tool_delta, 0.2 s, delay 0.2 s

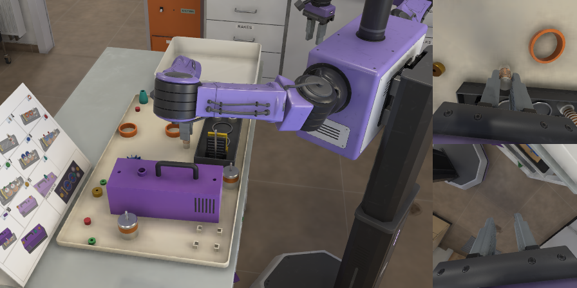R 351 670 1453, 0 100 0, -65 0 76, 33. L -71 823 1100, 0 100 0, 24 0 97, 21. Base. Camera 1742, 1 62 79, 100 -2 0

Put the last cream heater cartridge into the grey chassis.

R500500500 L499502477500500500479 B500500500
